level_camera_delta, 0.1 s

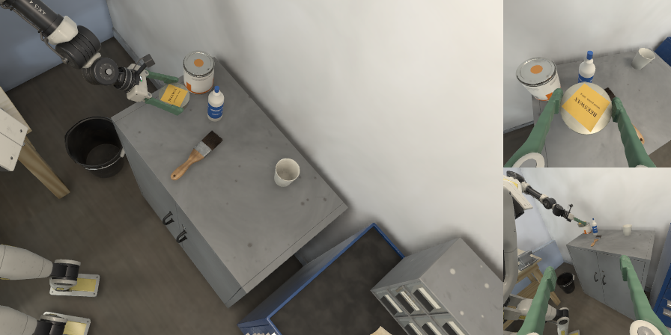R -250 1038 -84, 22 24 95, 97 4 -23, 124. L -104 1133 687, 74 65 16, 20 0 -98, 94. Camera 1309, 11 92 37, 99 -12 0

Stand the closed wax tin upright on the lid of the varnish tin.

R500500500 L494498549500487500486
